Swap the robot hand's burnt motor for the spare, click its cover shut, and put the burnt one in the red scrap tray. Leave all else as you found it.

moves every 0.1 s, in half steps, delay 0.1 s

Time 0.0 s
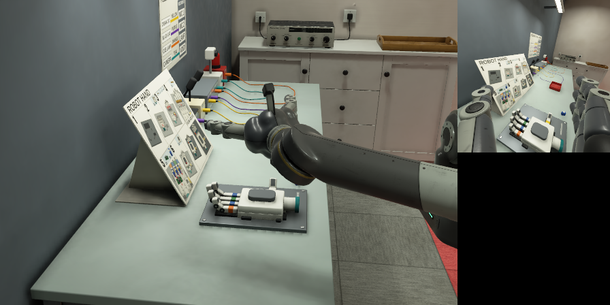C522 R514591524474510596596492527152t500408676i530590678m500590678r470590678e626595428

hold
Ri500503499r500503499
Ri500513494r500513494
Ri500520490r500520490
Ri500528482r500528482
Ri500522485r500522485
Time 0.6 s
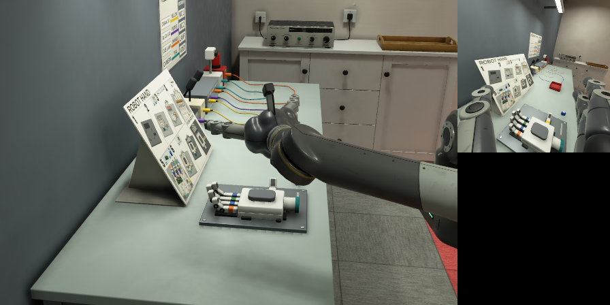C522 R514591524474510596596492527152t500408676i530605671m500590678r470605671e626595428

Ri500515489r500515489
Ri500507494r500507494
hold
Rt500501500m500499500
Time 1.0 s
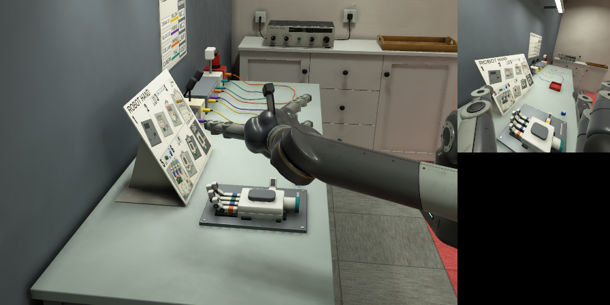C522 R514591524474510596596492527152t500407676i530623659m500590678r470623659e626595428

R502500504496500495500t500509500m500491500
R503498509492500487500t500512500m500488500
R506498516485500478500t500511500m500489500
R506498520482500474500t500509499m500491499
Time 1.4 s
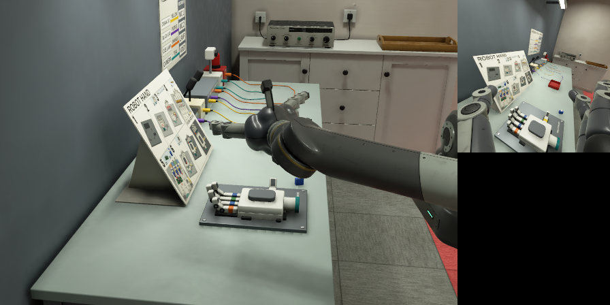C522 R514591525474514596595488527144t500415677i530620661m500582679r470620661e626591428

R507498522478498471500t500507499m500496499
R507500522476496470500m500497500
R509502523476496470500t500505502i500503497m500486502r500503497
R506504523477494473500t500499500i500504496m500499500r500504496
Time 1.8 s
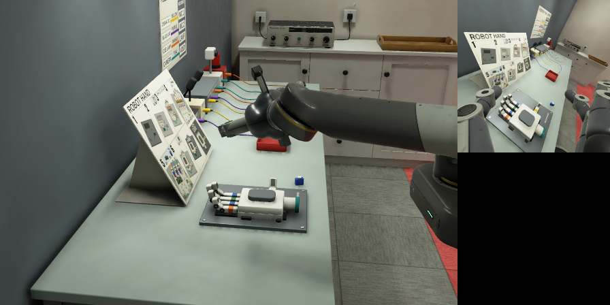C522 R516592530479536591590471533125t500425676i530620661m500573678r470620661e624570433

R505506522476490475500t500504501i500504497m500490501r500504497
R507506522476488475500t500500499i500505496m500506499r500505496
R507506522476488475500
R507508522476486475500i500502498r500502498
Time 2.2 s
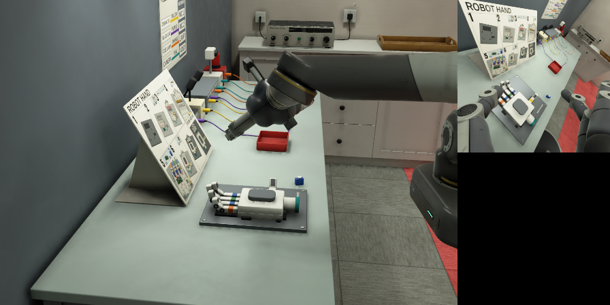C522 R518593534481556581580460546118t500426677i530623658m500568679r470623658e623550443

R506510520477484477500e499414571
R507512522475484479500i500502498r500502498e498418575
R506514520474482481500i500503497r500503497
R504514519474480481500
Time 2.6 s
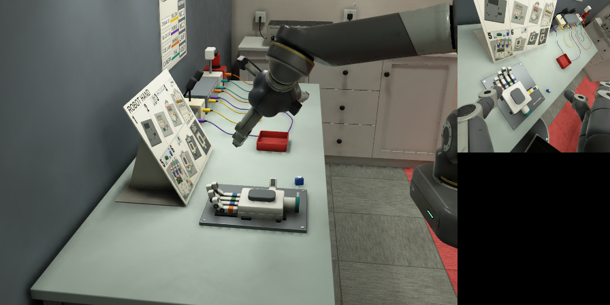C522 R519596538483570569567457560123t500425676i530622659m500572678r470622659e622532458

R504514519475478484500
R504516519474476485500
R505518518475476486500
R506520516476476489500
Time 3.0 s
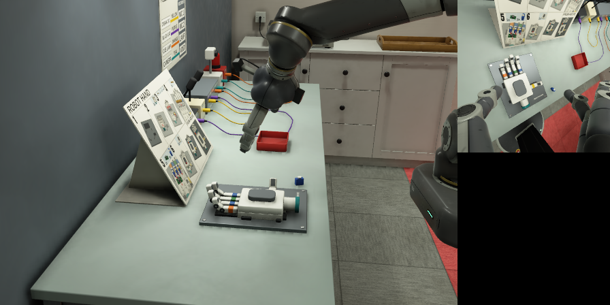C522 R520600542484584551550462578123t500425676i530622659m500572678r470622659e622518476

R506522513475474491500
R505522515476474494500
R505524515474474495500
R504526512475472498500
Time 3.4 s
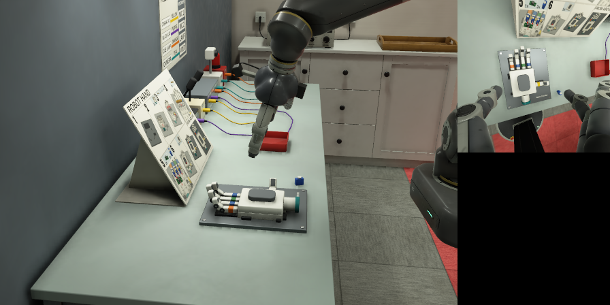C522 R521605545482594529528477593123t500425676i530622659m500572678r470622659e623508497

R505530511476472501500
R506534509476472503500
R504532505480476506500
R503526502486482507500i500504496
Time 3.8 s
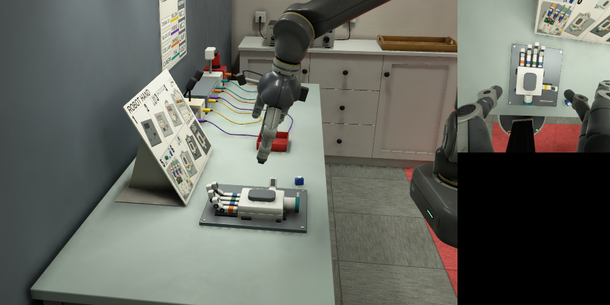C522 R522612546477597507507494600123t500425676i530622659m500572678r470622659e625504518

R502518501491488506500
hold
R499502502
hold
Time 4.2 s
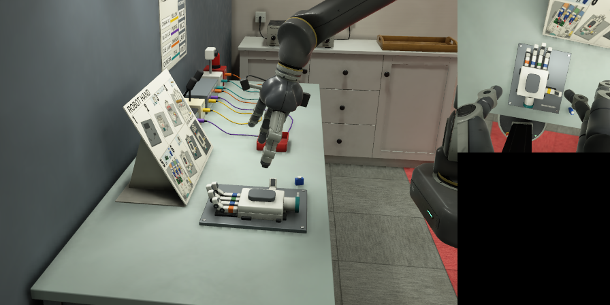C522 R523616547474597500500500600123t500425676i530622659m500572678r470622659e625504522

hold
hold
R498514499500496493500
R496532499500492488500e437516428
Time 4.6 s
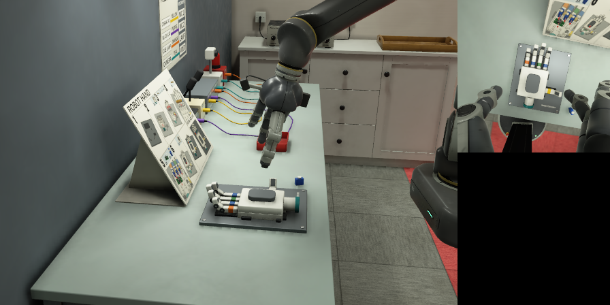C522 R523616547475597500499500600123t500425676i530622659m500572678r470622659e625504521

R489552498501488484500e421526438
R493560503502486479500
R492568502503486478500
R489574498501484477500
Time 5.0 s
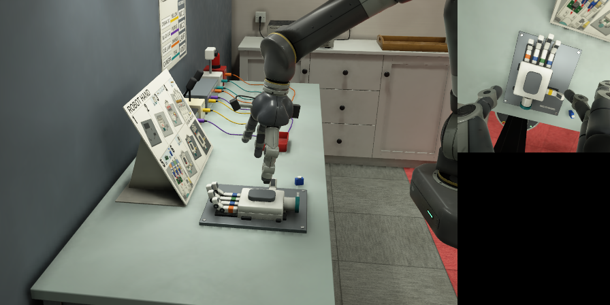C522 R521628547488599499490500600123t500425676i530622659m500572678r470622659e608510507

R493576500500488481500
R496576502500492488500
R500558500
R502538501t500502500i500503498m500499500r500503497
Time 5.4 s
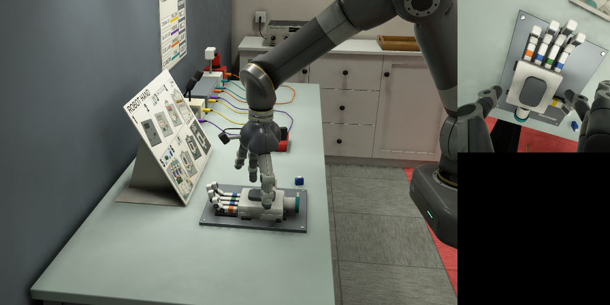C522 R520644546501600499482501598123t500425676i530622659m500572678r470622659e589520501

R502520501t500505500m500496500
R501510498
R499504497t500504500m500496500r500503497
R500500500m500496500
